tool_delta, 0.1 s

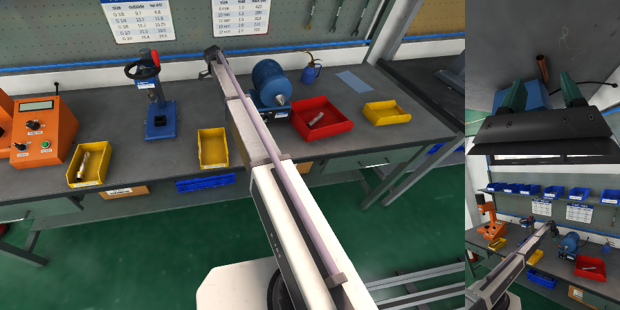R -23 578 912, 31 94 16, -8 -14 99, 60. Base. Camera 680, 0 76 65, 100 0 0

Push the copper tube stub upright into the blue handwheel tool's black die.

R473504510501500500473 B500500500
